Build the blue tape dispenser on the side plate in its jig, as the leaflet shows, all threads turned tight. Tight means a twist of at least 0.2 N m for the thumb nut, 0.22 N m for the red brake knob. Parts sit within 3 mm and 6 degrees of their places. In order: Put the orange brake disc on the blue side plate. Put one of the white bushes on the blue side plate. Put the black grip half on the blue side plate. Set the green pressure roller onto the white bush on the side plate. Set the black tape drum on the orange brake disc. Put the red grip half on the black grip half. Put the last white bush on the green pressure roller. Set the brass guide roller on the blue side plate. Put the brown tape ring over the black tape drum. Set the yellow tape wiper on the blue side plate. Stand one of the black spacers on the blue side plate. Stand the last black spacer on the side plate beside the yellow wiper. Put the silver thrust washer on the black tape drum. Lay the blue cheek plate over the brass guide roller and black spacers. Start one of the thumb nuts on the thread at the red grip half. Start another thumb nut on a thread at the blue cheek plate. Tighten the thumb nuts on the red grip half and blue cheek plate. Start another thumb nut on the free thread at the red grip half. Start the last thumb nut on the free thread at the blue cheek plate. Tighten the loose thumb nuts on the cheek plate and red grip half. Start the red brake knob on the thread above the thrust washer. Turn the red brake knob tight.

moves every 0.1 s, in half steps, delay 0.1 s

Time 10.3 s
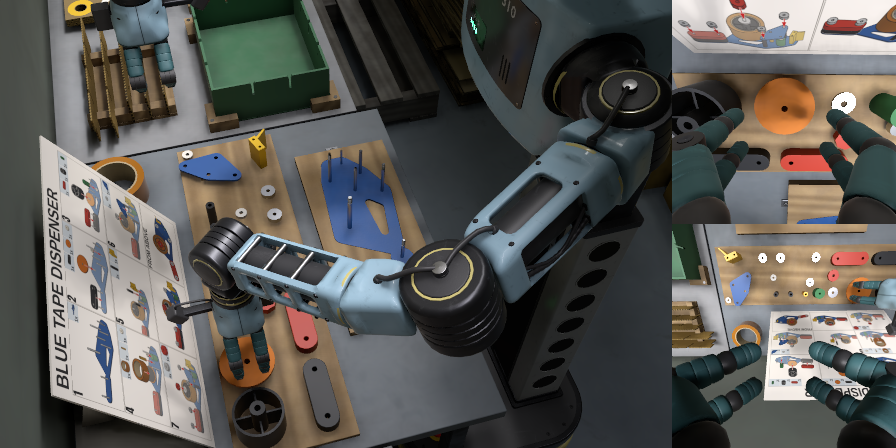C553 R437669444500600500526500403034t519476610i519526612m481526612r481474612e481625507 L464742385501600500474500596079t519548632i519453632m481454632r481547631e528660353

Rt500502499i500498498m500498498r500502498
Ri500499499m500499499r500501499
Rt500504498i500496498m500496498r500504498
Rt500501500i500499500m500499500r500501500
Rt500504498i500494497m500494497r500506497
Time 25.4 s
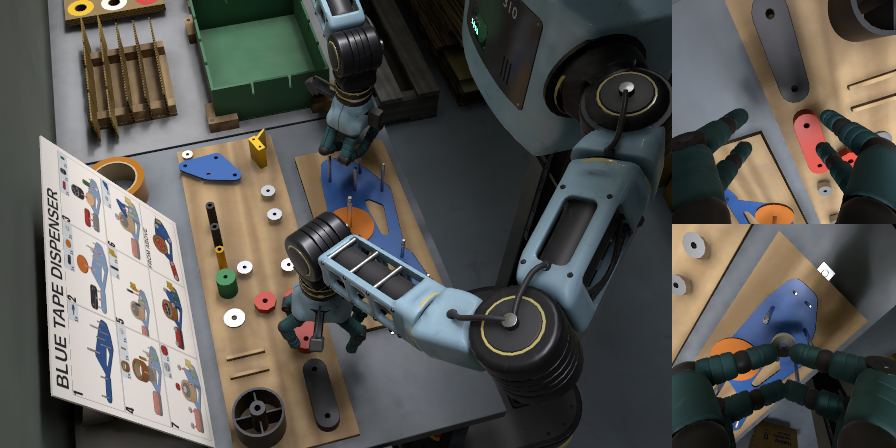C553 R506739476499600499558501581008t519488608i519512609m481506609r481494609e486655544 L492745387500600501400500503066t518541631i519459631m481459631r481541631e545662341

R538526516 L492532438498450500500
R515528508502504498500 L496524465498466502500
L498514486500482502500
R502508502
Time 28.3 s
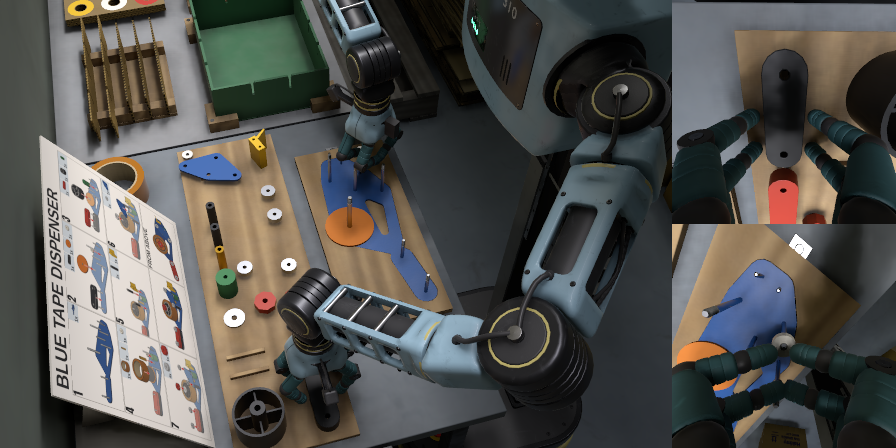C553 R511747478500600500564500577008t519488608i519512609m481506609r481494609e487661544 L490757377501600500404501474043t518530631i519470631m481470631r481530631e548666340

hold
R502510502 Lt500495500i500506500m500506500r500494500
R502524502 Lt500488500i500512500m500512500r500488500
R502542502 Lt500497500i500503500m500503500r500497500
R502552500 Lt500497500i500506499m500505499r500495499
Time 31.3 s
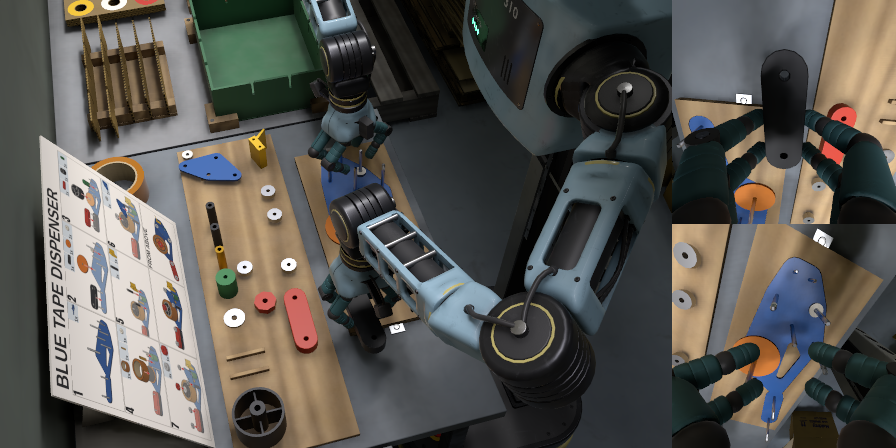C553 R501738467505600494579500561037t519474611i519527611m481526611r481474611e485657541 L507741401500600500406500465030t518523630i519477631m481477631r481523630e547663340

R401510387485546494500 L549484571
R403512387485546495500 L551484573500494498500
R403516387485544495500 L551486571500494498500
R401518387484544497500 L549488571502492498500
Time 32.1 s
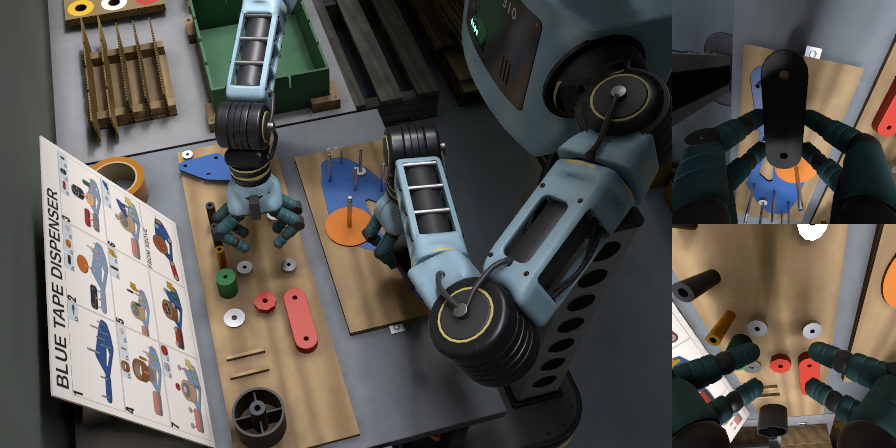C553 R465743427504597476599498511037t519474611i519527611m481526611r481473611e481666513 L523737425500600500410500457030t518523630i519477631m481477631r481523630e537672350

R433522424485538504500 L525508534
R452520446487532504500 L515520521
R469518465489528504500 L509528509e499508508
R483512481 L503524505
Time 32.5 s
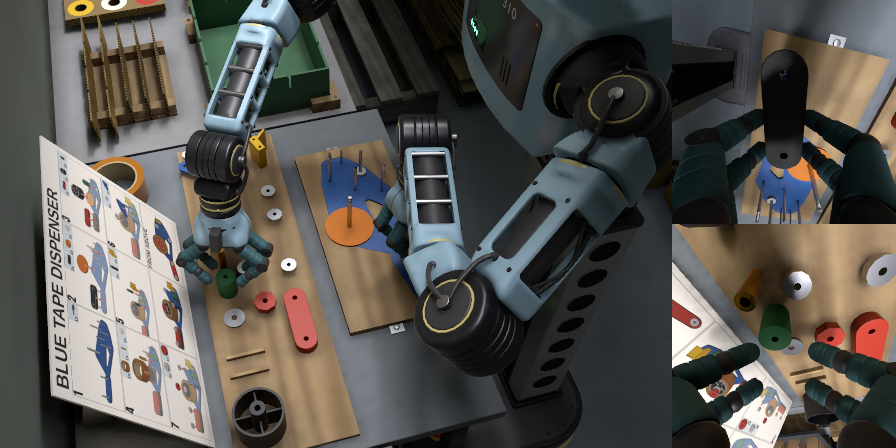C553 R454747414498595468599499489037t519474611i519527611m481526611r481473611e484670499 L527739430500600500411500455030t518523630i519477631m481477631r481523630e534676355

L502512502
L502502502500498500500
R502500502500502502500
L502498500
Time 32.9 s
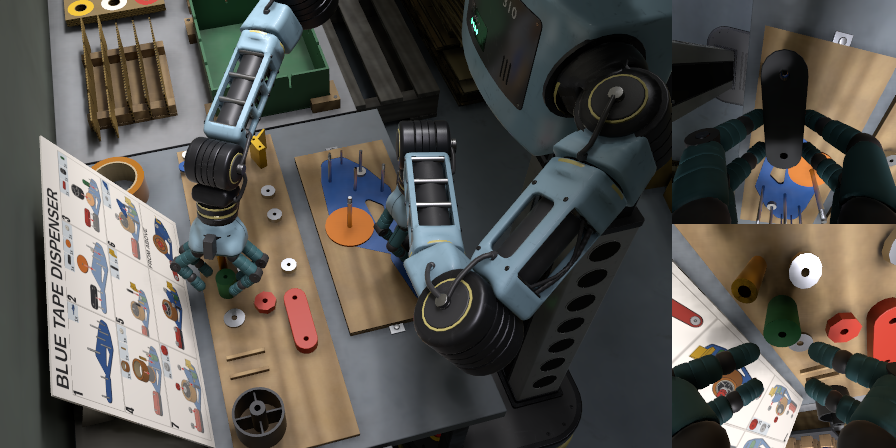C553 R452748412495594466599500484037t519474611i519527611m481526611r481473611e485671497 L527742430500600500411500455030t518523630i519477631m481477631r481523630e534676355

hold
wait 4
R504498503
hold
hold
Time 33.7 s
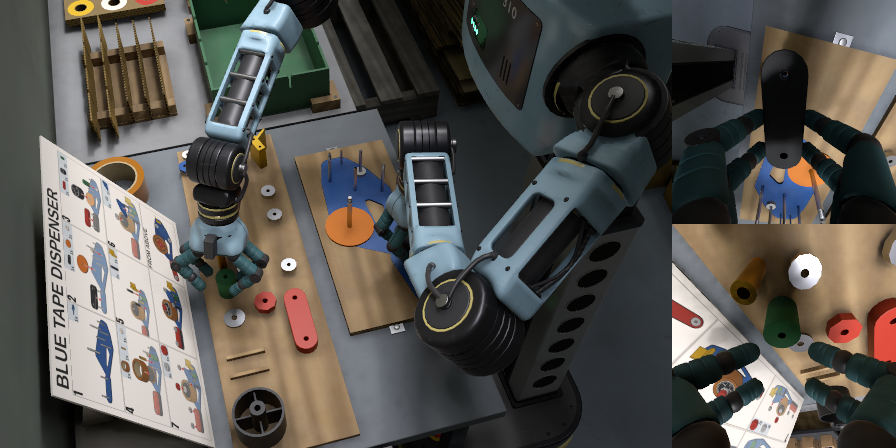C553 R452748412494594466599500483037t519474611i519527611m481526611r481473611e485671497 L527742430500600500411500454030t518523630i519477631m481477631r481523630e534676355

hold
R501504504 L502502502
R499510506 L499506504
R499520506 L499508504
R501526504 L502510502
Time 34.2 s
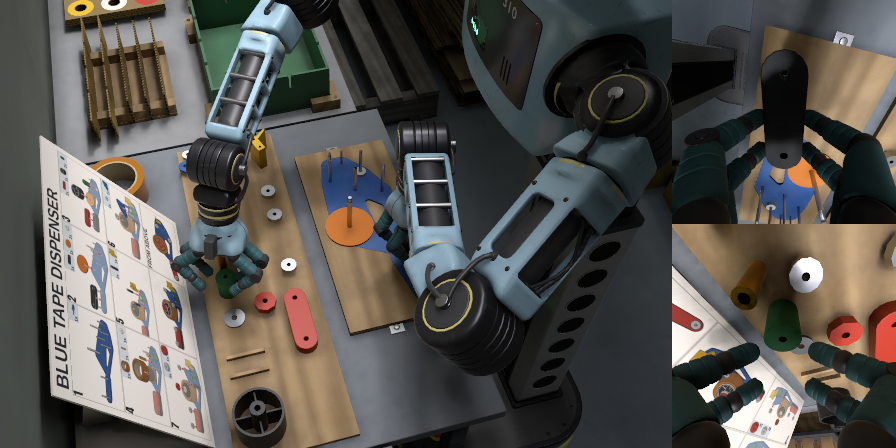C553 R452749413494594466599500483037t519474611i519527611m481526611r481473611e485672497 L527742430500600500411500454030t518523630i519477631m481477631r481523630e534676355

R502524502 L502512500
R502518502 L502512500
L502514500
L502514502
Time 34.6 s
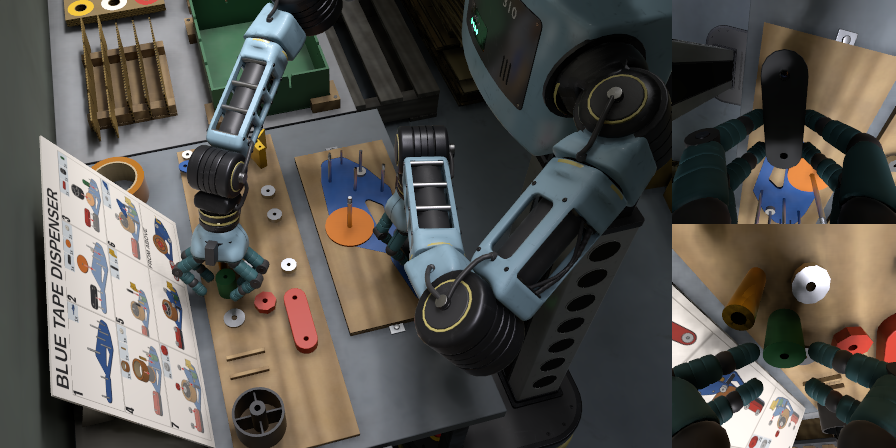C553 R452754413494594466599500483037t519474611i519527611m481526611r481473611e486674496 L527745430500600500411500454030t518523630i519477631m481477631r481523630e535677356

R504500503 L502514502
L502514502
L502514500
L502512500
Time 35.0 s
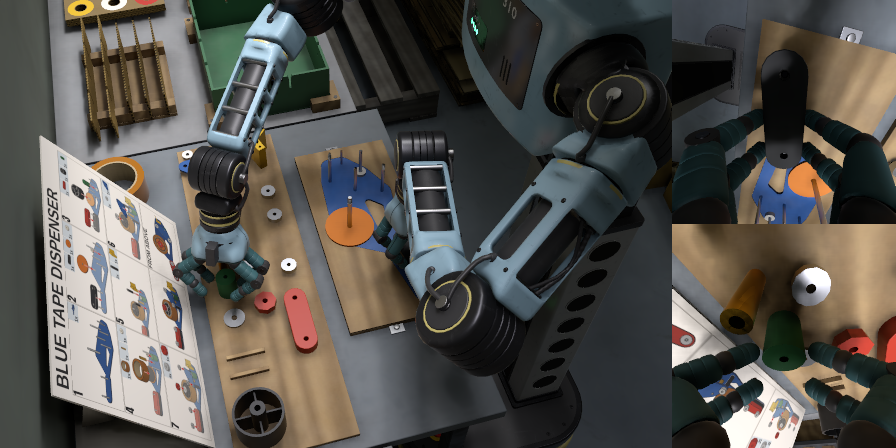C553 R452754413494594466599500483037t519474611i519527611m481526611r481473611e486674496 L527747430500600500411500454030t518523630i519477631m481477631r481523630e535678356

R502498500 L502508500
hold
hold
hold
Rt500504498i500496498m500496498r500504498 L502508502
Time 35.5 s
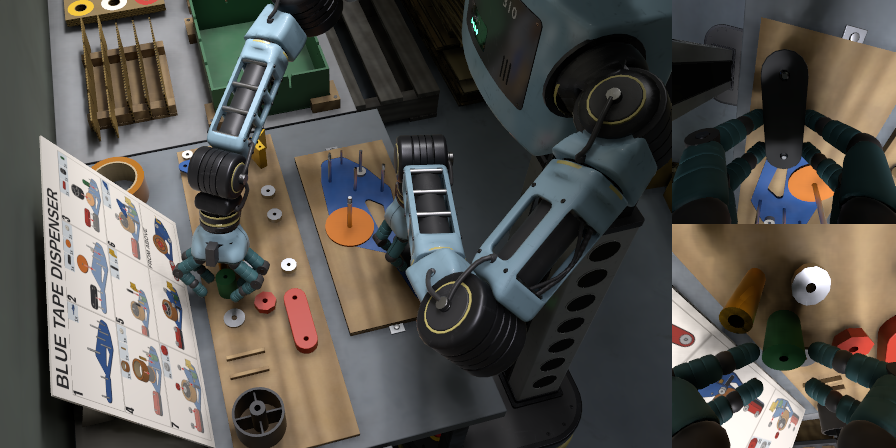C553 R452754413494594466599500483037t519474611i519527611m481526611r481473611e487674496 L527749430500600500411500454030t518523630i519477631m481477631r481523630e535679356

Rt500510498i500490498m500490498r500510498 L502518502
Rt500510499 L502528502
Rt500505500i500494499m500494499r500506499 L502532502
Rt500501499i500498498r500503499 L502528502
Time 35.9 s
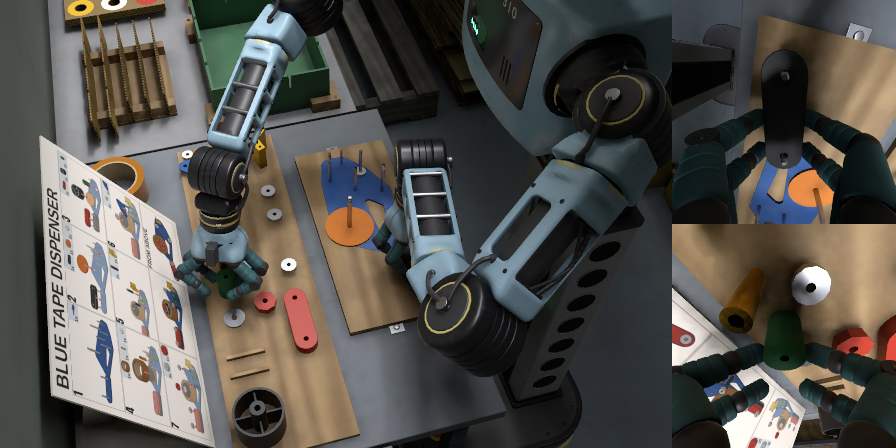C553 R452754413494594466599500483025t519480610i519522610m481519609r481480610e486674496 L527752430500600500411500454030t518523630i519477631m481477631r481523630e536680357

Rt500504497i500493495m500496497r500504497 L502520500
Rt500507494i500488492m500492494r500508494
Rt500509494i500485491m500490493r500510493
hold
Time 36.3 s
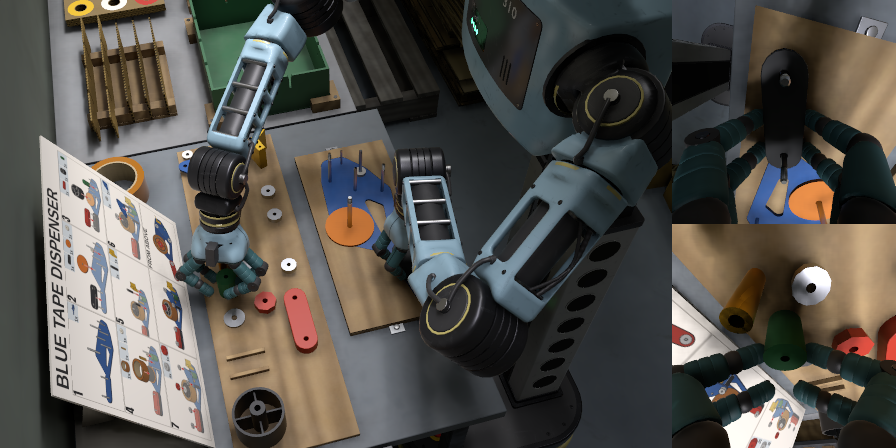C553 R452754413494594466599500483024t519481609i519521610m481514607r481486607e487674496 L527756430500600500411500454030t518523630i519477631m481477631r481523630e536682357

Ri500485491m500496498r500504498
Rm500499500
Rm500500501r500500501
hold
R502496502 Lt500490497i500517494m500517494r500483495
R502480502 L502500502t500497499i500506498m500506498r500494498
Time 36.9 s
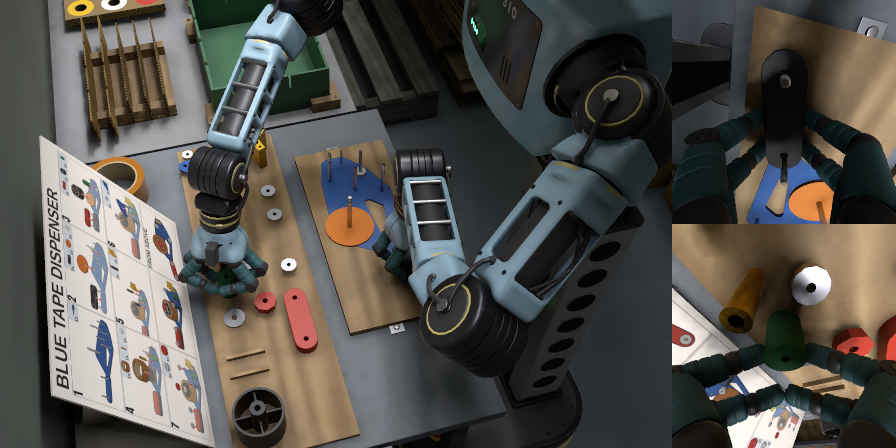C553 R452754413494594466599500483023t519481608i519521610m481508603r481492603e487674496 L527756430500600500411500454030t518523630i519477631m481477631r481523630e537682357

R504458503500496500500 Lt500501500i500499500m500499500r500501500
R510434512500482500500 Lt500503500i500497500m500497500r500503500
R518420525500462500500 L502498500t500505500i500495500m500495500r500505500
R535418544500442500500 L502490500t500518500i500482500m500482500r500518500
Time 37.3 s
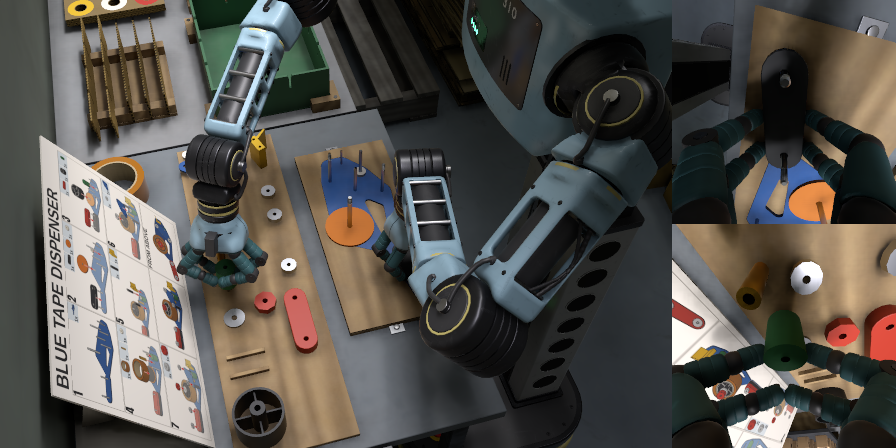C553 R453746414496594466599500489023t519481608i519521610m481508603r481492603e485671498 L527756430500600500411500454036t518526630i519474631m481474631r481526631e537682358

R552422565500430498500 L502478502t500521500i500479500m500479500r500521500
R566434581500424498500e482464586 L502454502t500516500m500483500
R575446591500422498500 L498434498500504500500t500507500i500491500r500509500e486468486
R580458596500420498500 L476424470500518500500
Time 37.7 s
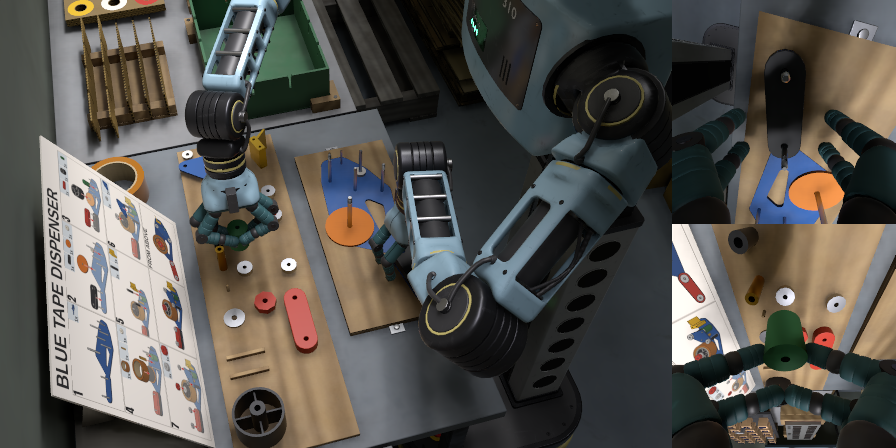C553 R462734425509594467596501529023t519481608i519521610m481508603r481492603e481665512 L527751431500600500411500454075t518546631i519455631m481455631r481545631e536681357

R581466598500420498500 L451426437500534500500
R583474598500420498500 L428442407500544500500
R586480597502422498500 L414458391500548500500
R587484599502422498500 L408474382500546500500
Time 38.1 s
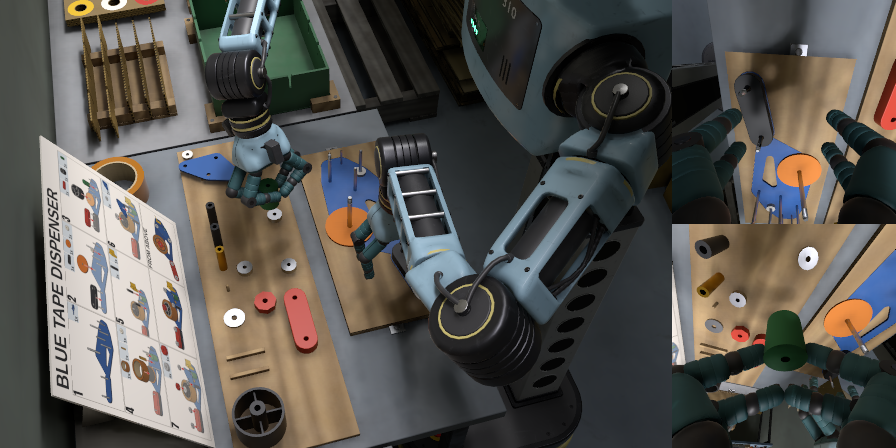C553 R476728442523594475572501569023t519481608i519521610m481508603r481492603e481661527 L518739420500600501404500473078t518547631i519453631m481453631r481547631e537670349

R587488601502422498500 L404480379500544500500
R585492601503422496500 L402486379498542502500
R585498601503422496500 L402490379498542502500
R585502599503420496500 L402496379498542502500
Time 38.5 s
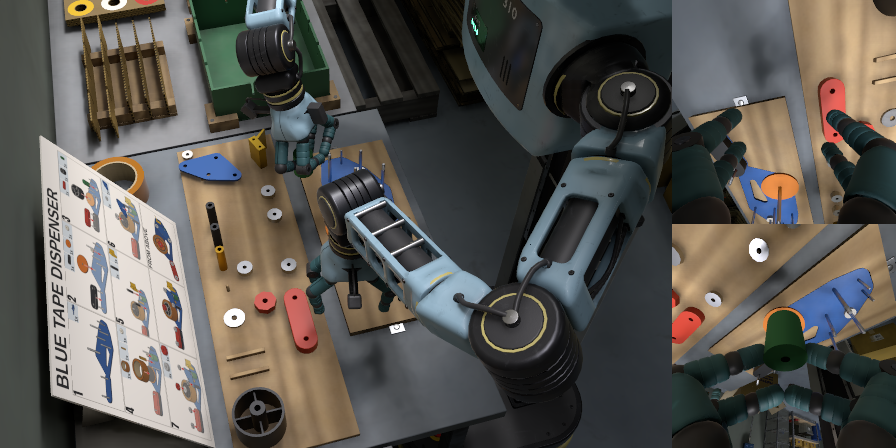C553 R491726459531594488534501594023t519481608i519521610m481508603r481492603e484659538 L500736399500600501400500499078t518547631i519453631m481453631r481547631e544660340

R585506599502418498500 L404500377500542502500
R582512594500418498500 L404504379500544502500e487486504
R577518587500418498500 L410508382498544502500
R564528571502422498500 L419510398498542502500
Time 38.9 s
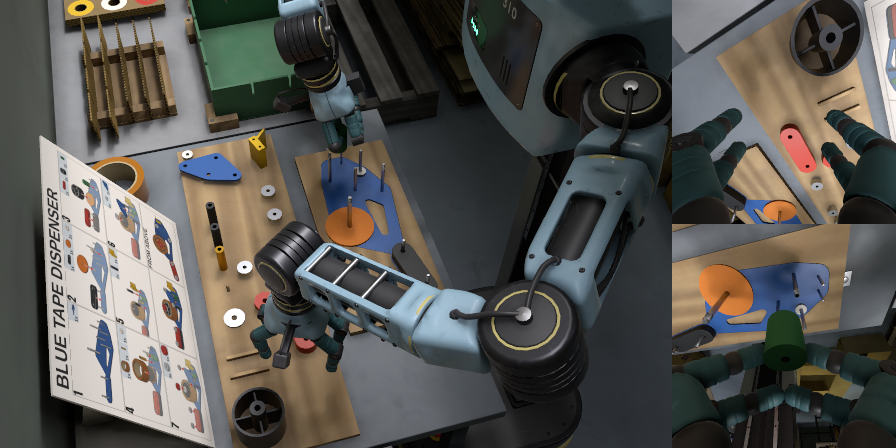C553 R505727476533594504486501599023t519481608i519521610m481508603r481492603e488658547 L483736377501600501403501525078t518547631i519453631m481453631r481547631e546657339

R548534554502430498500 L433514414498538502500
R529538531502452498500 L453518440498532502500
R514536514 L470520461498526502500
R505526505500492500500 L487516482
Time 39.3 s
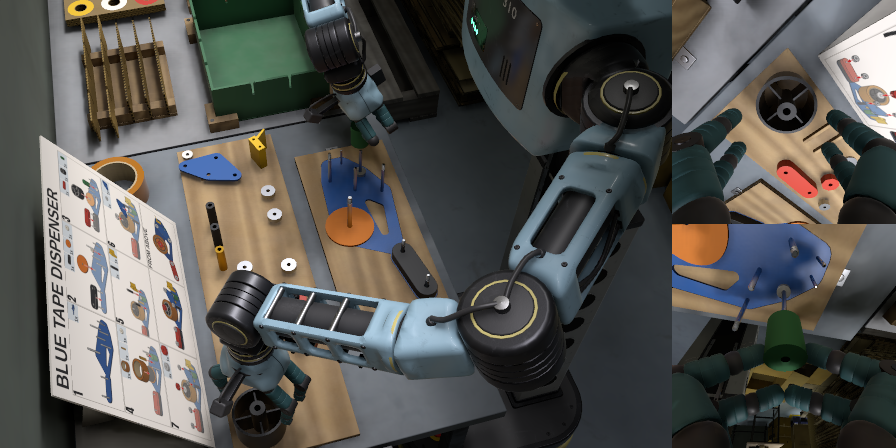C553 R513733484530594517451500587023t519481608i519521610m481508603r481492603e490660549 L471739363501600501411501545078t518547631i519453631m481453631r481547631e541657342

hold
L502502500
hold
hold
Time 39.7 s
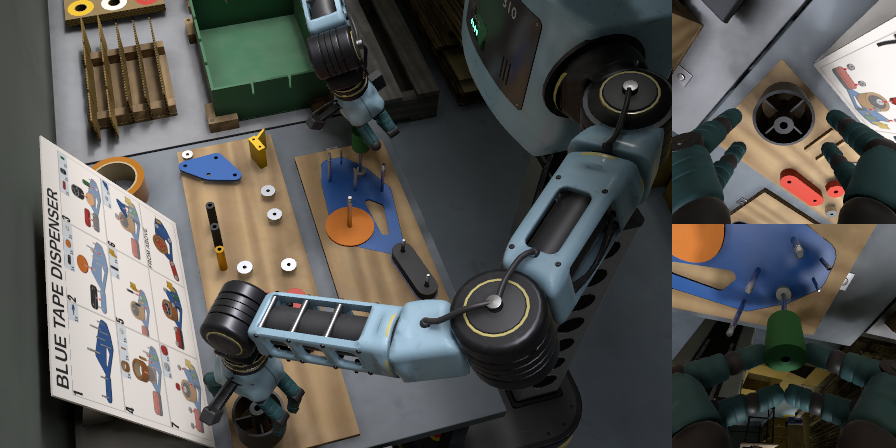C553 R513736485530594517449500586023t519481608i519521610m481508603r481492603e490662548 L470740361501600500413500549078t518547631i519453631m481453631r481547631e540658343

R502502500502500502500e494496489 L502506500
R502504498504500503500 L502512500
R502508498504500503500 L502524500
R502508500 L502532500
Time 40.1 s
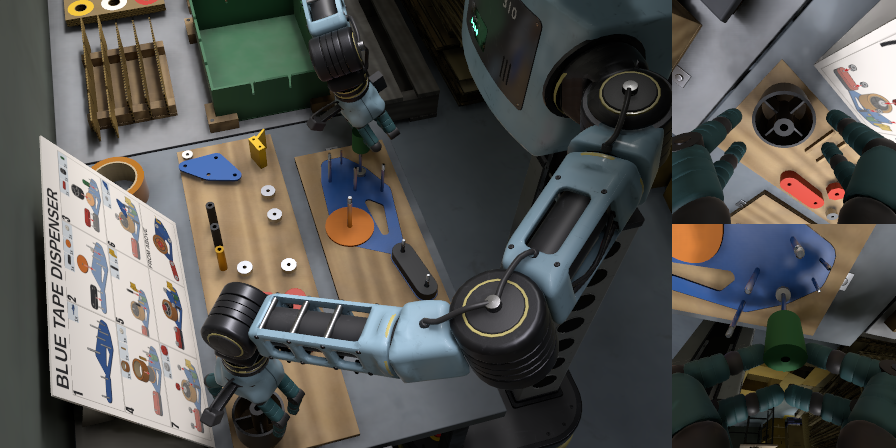C553 R513736484529594518449499586023t519481608i519521610m481508603r481492603e489661547 L470742361501600500413500549078t518547631i519453631m481453631r481547631e539659343

R502510502 L502536500
R502510502 L502534502
R502508500 L502526502
R502508500 L502518502
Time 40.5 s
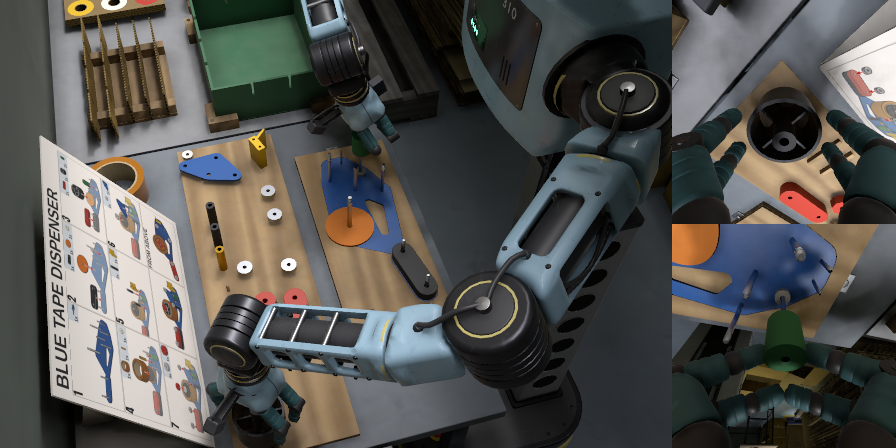C553 R513738485528594519449498586023t519481608i519521610m481508603r481492603e489662546 L470748361501600500413501549078t518547631i519453631m481453631r481547631e538661345

hold
hold
hold
hold
R502510500 Lt500487500i500512500m500512500r500488500
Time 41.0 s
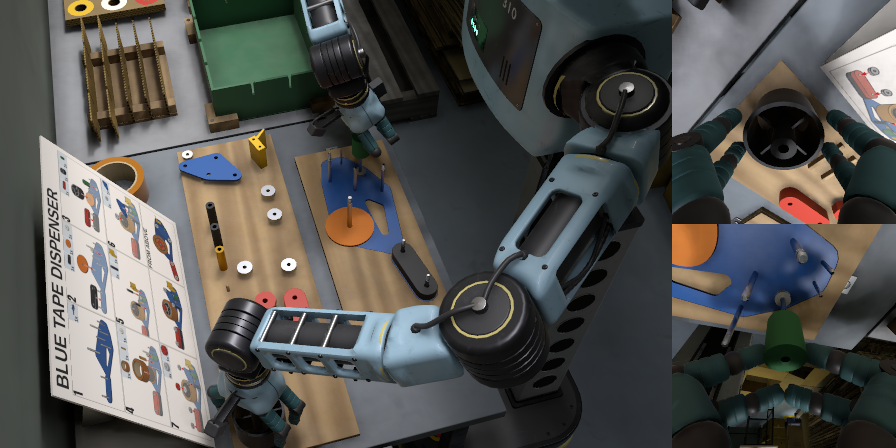C553 R513739484528594519449498586023t519481608i519521610m481508603r481492603e489662546 L470750361501600500413500549078t518547631i519453631m481453631r481547631e538663345

R502522500
R502536500 L502500500t500488500i500511500m500512500r500488500
R502546502 Lt500498500i500503500m500503500r500497500
R502548502 Lt500492499i500513499m500514499r500489499
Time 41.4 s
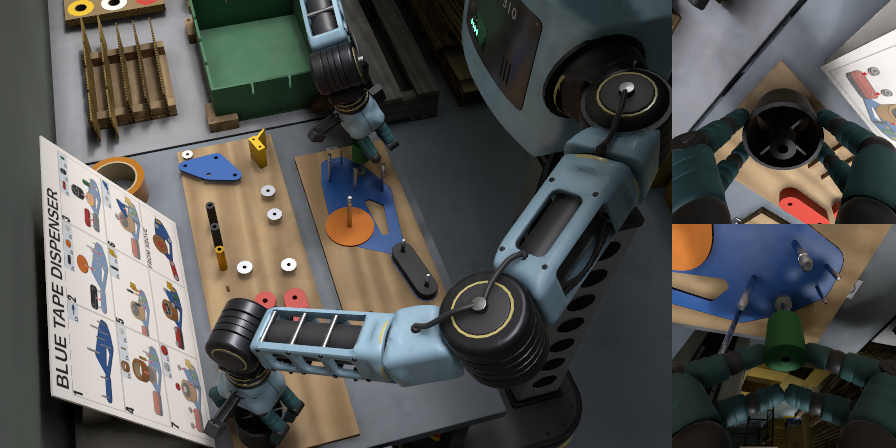C553 R513743484529594519449498586023t519481608i519521610m481508603r481492603e489664545 L470750361500600500413500549061t518538631i519460631m481460631r481538631e538663345

R502542500 Lt500485497i500523496m500524496r500479496
R502530500 Lt500483497i500526495m500527495r500476495
R502520500
hold
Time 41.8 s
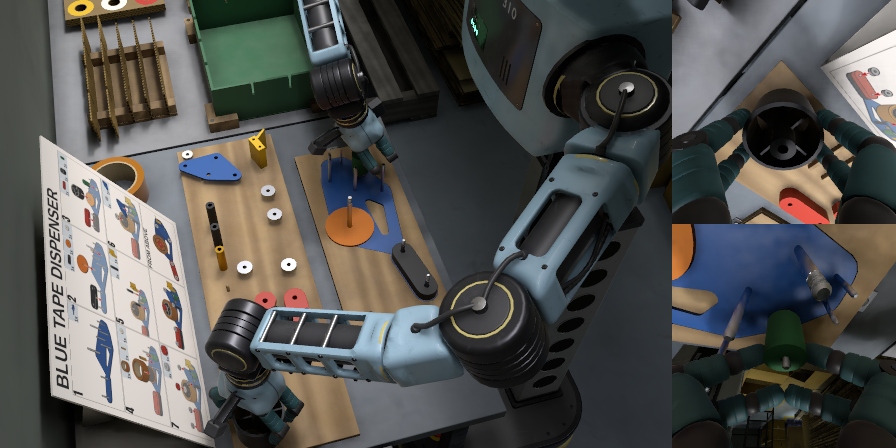C553 R513751484529594519449498586023t519481608i519521610m481508603r481492603e489667543 L470750361501600500413500549059t519537630i519462631m481462631r481537631e538663345

R502504502
hold
Rt500508497i500485490r500501500
hold
hold
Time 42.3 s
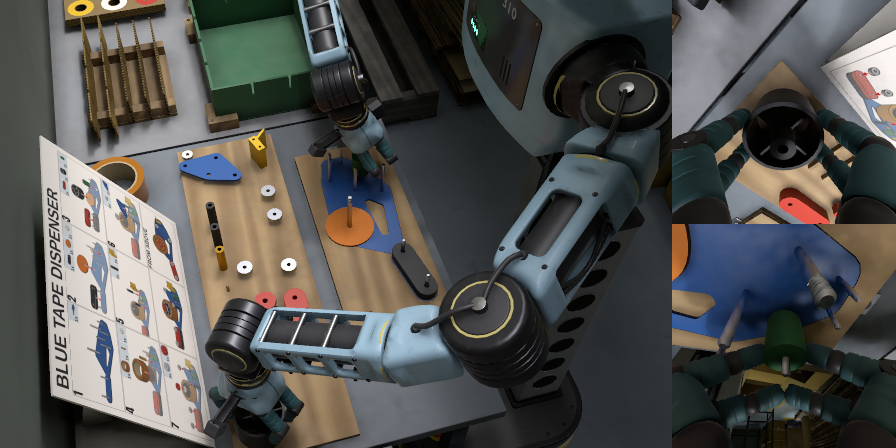C553 R513752484528594519449498586023t519481608i519521610m481508603r481492603e489668543 L470750361501600500413500549059t519537630i519462631m481462631r481537631e538663345

hold
Rt500504498i500492496 L502488502t500480496i500531492m500532492r500471493
Rt500500499i500499500 L503478505500502502500t500479496i500533492m500533492r500469493
Rt500498500i500502500m500502500r500498500 L512466526500506502500m500534491r500469492
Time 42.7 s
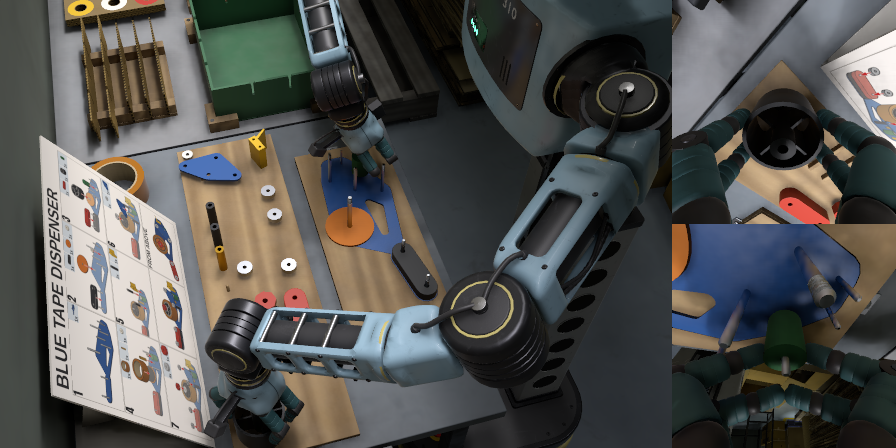C553 R513752484528594519449498586024t519481609i519521610m481508603r481493604e489668543 L470750361501600500413501549058t519536630i519462631m481462631r481537631e538663345

R502496500t500496500i500504500m500504500r500495500 L522460554500510500500t499479496
R502478500t500493502i500506502m500513503r500486503 L532454588500512500500
R500456502500500502500t500493502i500506502m500514505r500485505 L542452616500514500500
R489450508497500506500t500497501i500502501m500512505r500488505 L549450636500514500500
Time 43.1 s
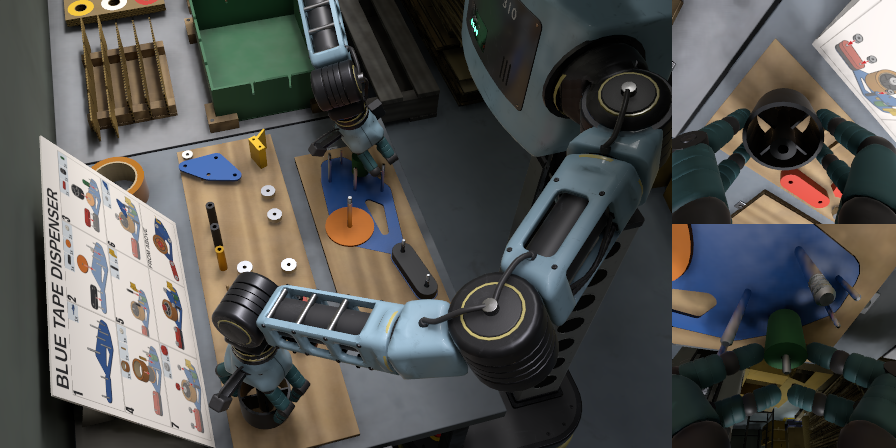C553 R513750484528594519449498586032t519476610i519525610m481512604r481488604e489668543 L473743369500600500416500554058t519536630i519462631m481462631r481537631e540660343

R476456512492500511500i500499499m500508504r500492504 L554452644500514498500e475486514
R458466520490500513500t500501499 L553454648502514498500e464490525
R448474524490500515500 L553456648502514498500e454490533
R439476529490500515500 L555458649502514498500
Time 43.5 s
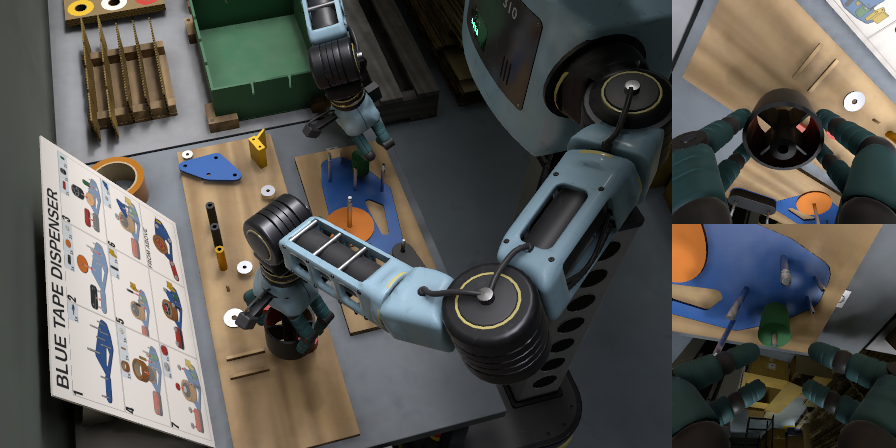C553 R509743486523596515449498586037t519474611i519527611m481524609r481476610e490662549 L482735393500600500420500560058t519536630i519462631m481462631r481537631e537657345

R436478530489500517500 L555458649500514498500
R435478528489500517500 L555460651500514500500
R437482528491500517500 L555462651500514500500
R441484527492500515500 L555466647502516500500
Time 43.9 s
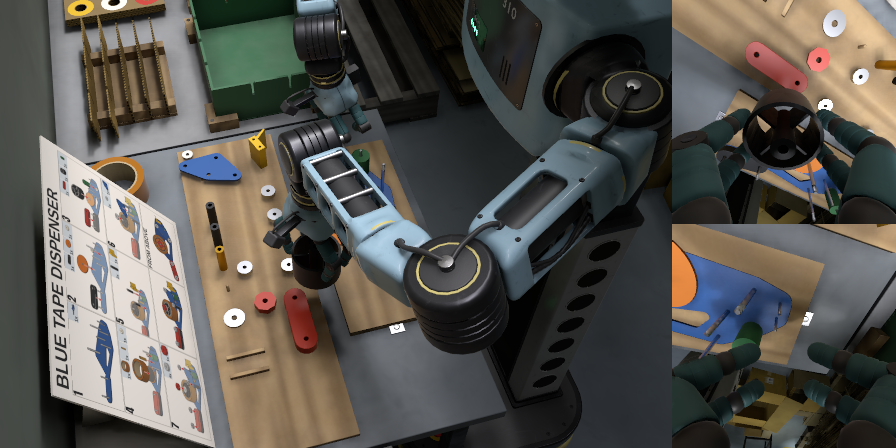C553 R497739491515599509450500586036t519474610i519526610m481525610r481475610e495658557 L491728418500600499426500567058t519536630i519462631m481462631r481537631e527657353

R448486524492500513500 L552470640502516498500
R456488519492500513500 L547482621502516498500
R463490514494500511500 L537494597502514500500
R472492512494500511500 L525512559
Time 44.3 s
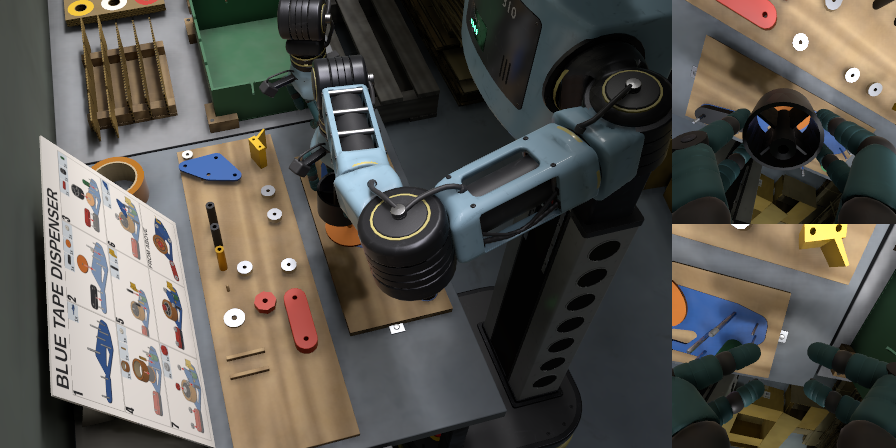C553 R487736495507600504450500586036t519474610i519526610m481525610r481475610e500655563 L500723443500600499432500574058t519536630i519462631m481462631r481537631e516658369

R478492509494500511500 L512522526502504500500
L505520505
hold
L503504496
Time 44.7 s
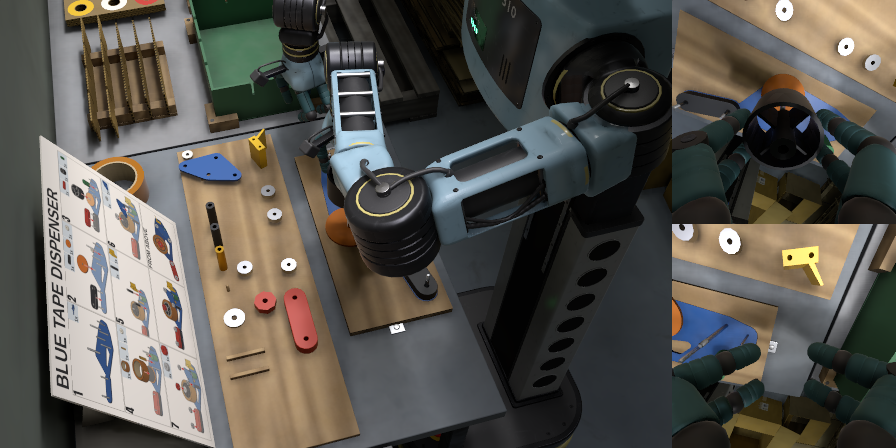C553 R483735497500600500450500586036t519474610i519526610m481525610r481475610e503653566 L502726451500600500435500576058t519536630i519462631m481462631r481537631e514660376

hold
R502500500
hold
hold
R503500496
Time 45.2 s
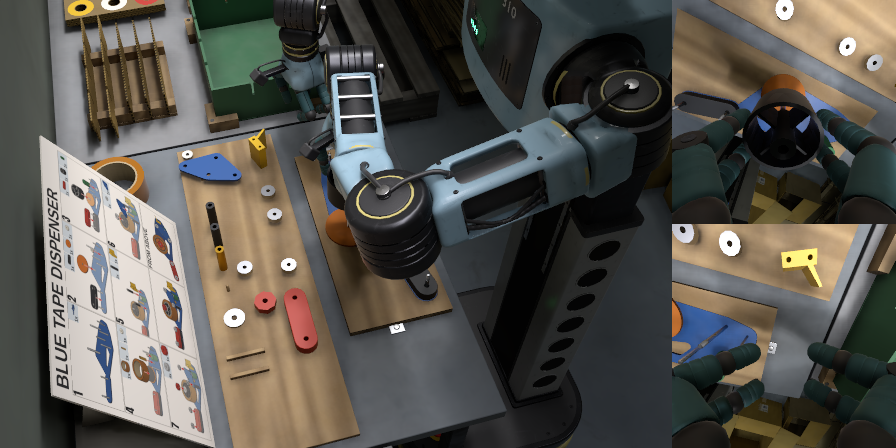C553 R482735497500600500450500586036t519474610i519526610m481525610r481475610e503653566 L502726451500600500435500576058t519536630i519462631m481462631r481537631e514660376

L505498497
hold
hold
hold
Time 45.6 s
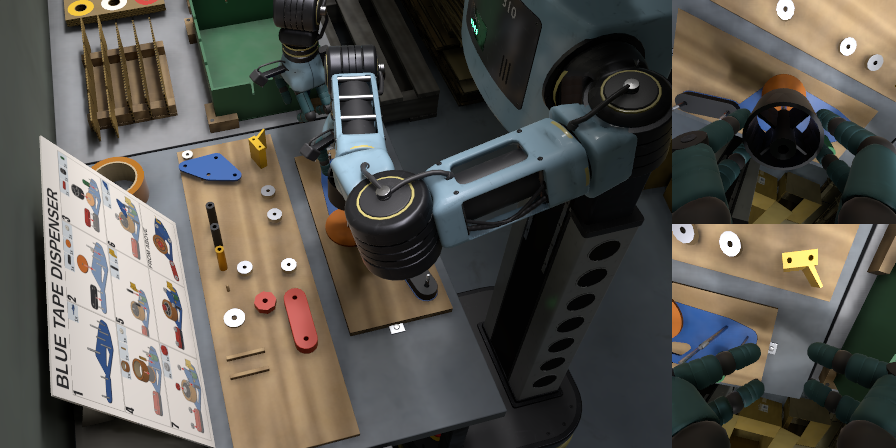C553 R482736497500600500450500586036t519474610i519526610m481525610r481475610e503654565 L503726450500600500435500576058t519536630i519462631m481462631r481537631e514660376

R502498498 L500502498
L500504498i501533492m501533491r501469492
L500508498
L502510498i501533492m501533491r501469492
L504512499i501533491m501533491r501469492
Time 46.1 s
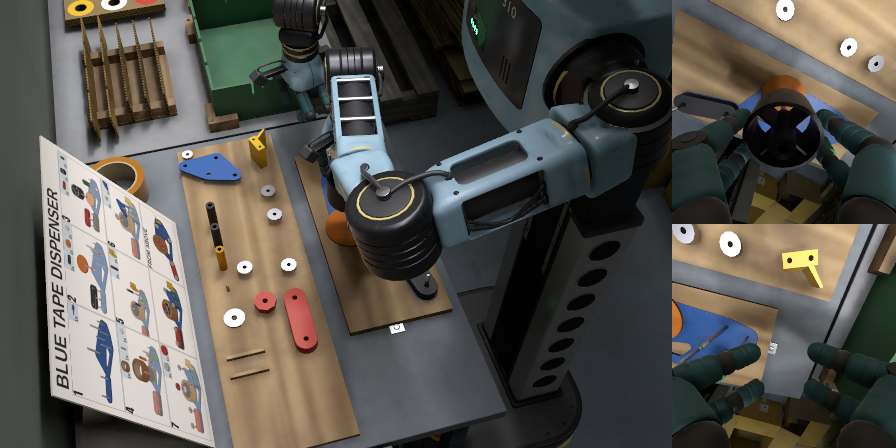C553 R482735497500600500450500586036t519474610i519526610m481525610r481475610e503654565 L502727450500600500435500576058t519536630i519462631m481462631r481537631e514660376

L504514499i501533491m501533491r501469492
L504514499i501533492m501533491r501469492
L502514498i501533492m501533491r501469492
L502514498i501533492m501533491r501469492
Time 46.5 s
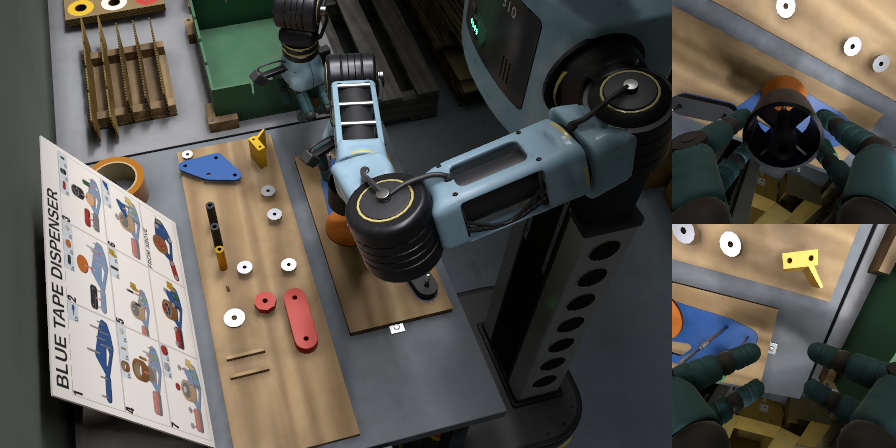C553 R482735497500600500450500586036t519474610i519526610m481525610r481475610e503654565 L503730450500600500435500576058t519536630i519462631m481462631r481537631e515662376

L502514498i501533492m501533491r501469492
L502512498i501533492m501533491r501469492
L502512498i501533492m501533491r501469492
Li501533492m501533491r501469492
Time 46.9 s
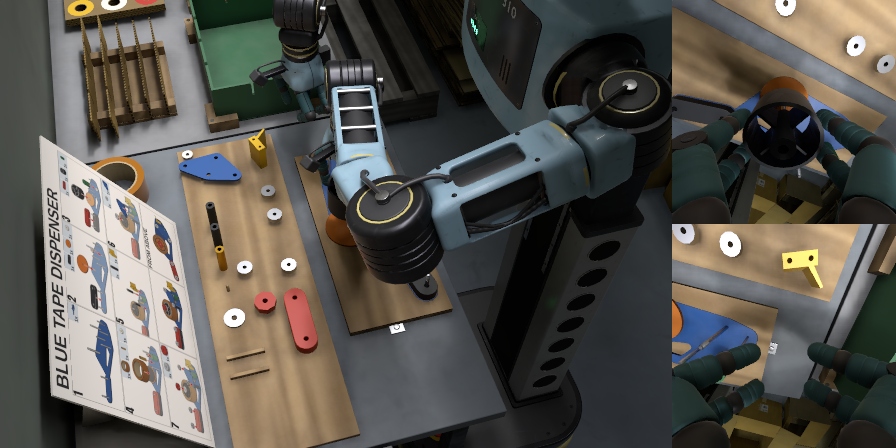C553 R482735497500600500450500586036t519474610i519526610m481525610r481475610e503654565 L502732450500600500435500576058t519536630i519462631m481462631r481537631e515663376

Li501533492m501533491r501469492
Li502533492m502533491r502469492
Li502533491m502533491r502469492
Li502533491m502533491r502469492
L502500498i502533492m502533491r502469492
L502508498i502533492m502533491r502469492
L502518498i502533492m502533491r502469492
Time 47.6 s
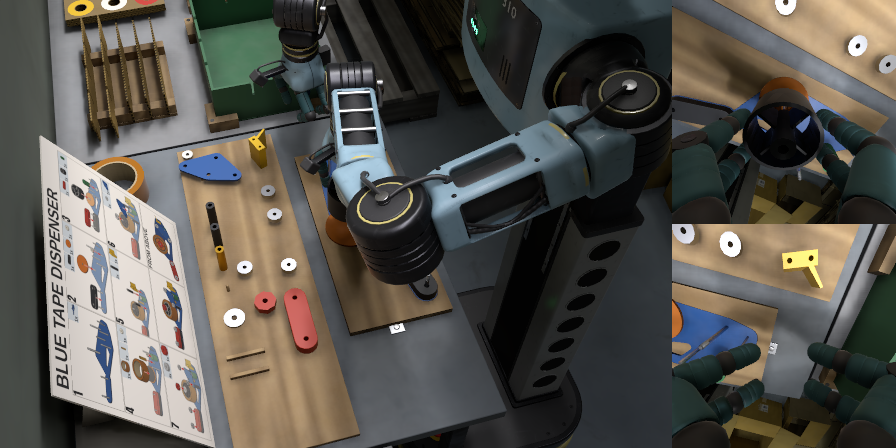C553 R482735497500600500450500586036t519474610i519526610m481525610r481475610e503654565 L502733450500600500435500576058t519536630i519462631m481462631r481537631e515663376

L502530498i502533492m502533491r502469492
L502538498i502533491m502533491r502469492
L502544498i502533491m502533491r502469492
L502546498i502533492m502533491r502469492
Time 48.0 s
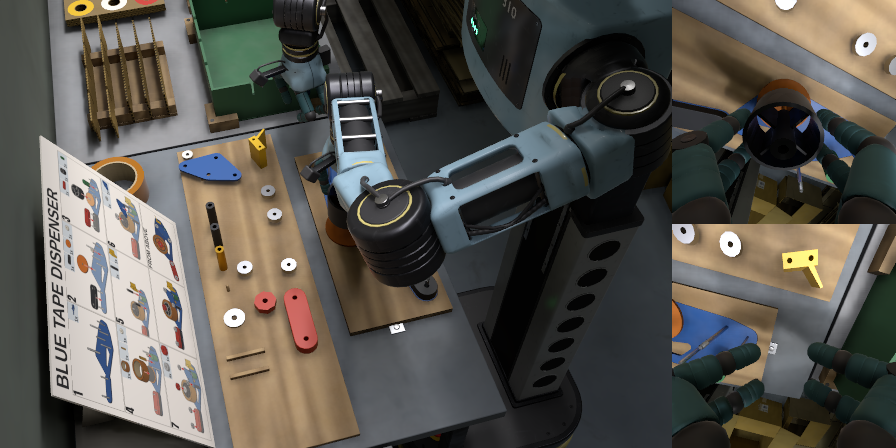C553 R482735497500600500450500586036t519474610i519526610m481525610r481475610e503654565 L502739450500600500435500576058t519536630i519462631m481462631r481537631e515666377

L502540498i502533492m502533491r502469492
L504534499i502533492m502533491r502469492
L502524498i502533491m502533491r502469492
L502516498i502533491m502533491r502469492
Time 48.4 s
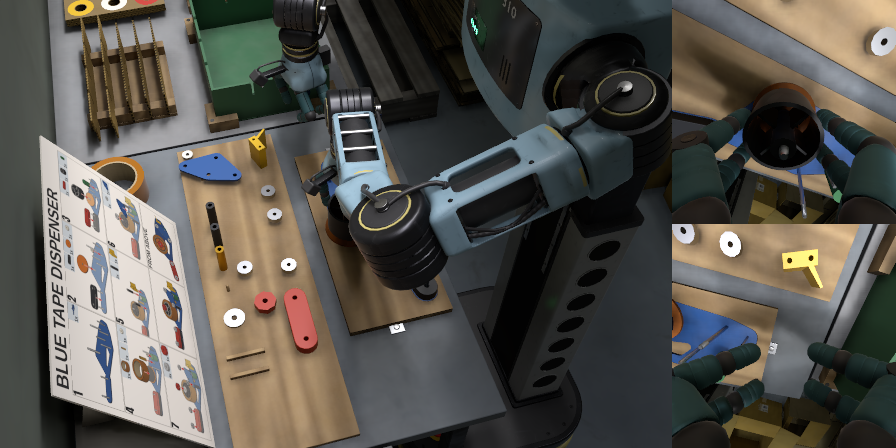C553 R482735497500600500450500586036t519474610i519526610m481525610r481475610e503654565 L502746450500600500435500576058t519536630i519462631m481462631r481537631e516669378

L502508498i502533492m502533491r502469492
Li502533492m502533491r502469492
Li502533492m502533491r502469492
Li502533491m502533491r502469492
Li502533491m502533491r502469492
Lt499484498i502525495m502526495r502476495
Lt500494499i501509499m501509499r501492499
Lt500501500i500499500m500499500r500501500
Lt500503500i500497500m500497500r500503500
Lt500505500i500495500m500495500r500504500
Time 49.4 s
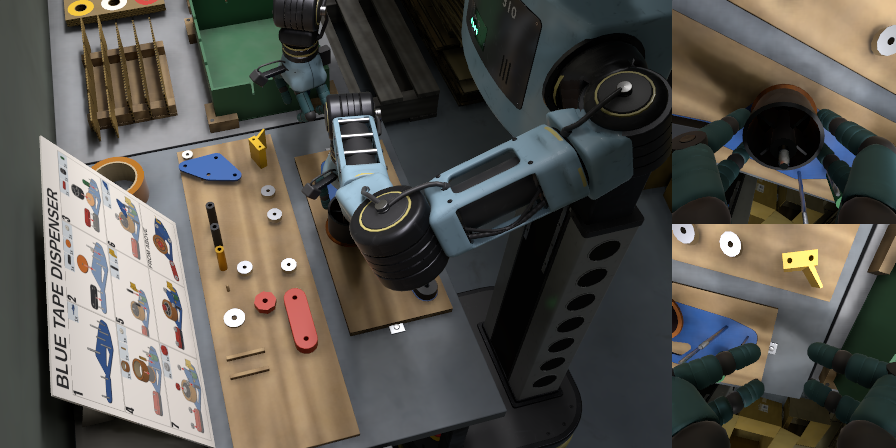C553 R482735497500600500450500586036t519474610i519526610m481525610r481475610e503654565 L502748450500600500435500576062t519538630i519461631m481461631r481539631e517670378

Lt500507500i500494500m500494500r500506500
hold
Lt500502500i500498500m500498500r500503500
hold
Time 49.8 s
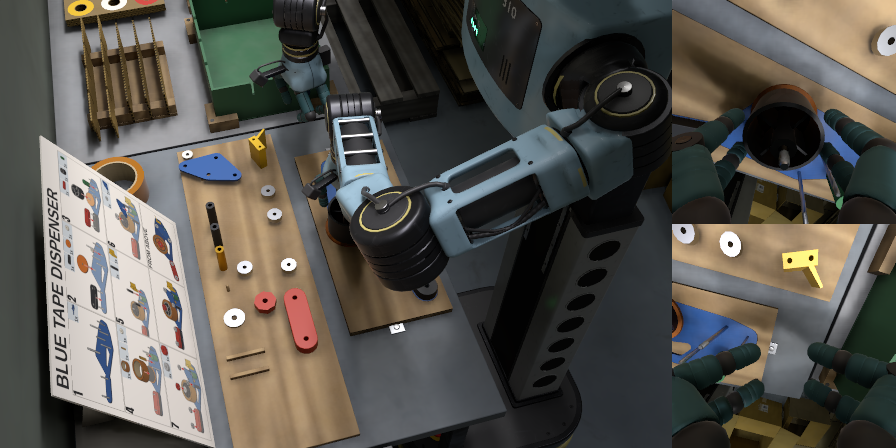C553 R482735497500600500450500586036t519474610i519526610m481525610r481475610e503654565 L502748450500600500435500576074t519545630i519455631m481455631r481544631e517670378

Li500501500m500501500
L502496500
L502476500
L501456494500496500500
L491452468500474500500
L478460436500448500500
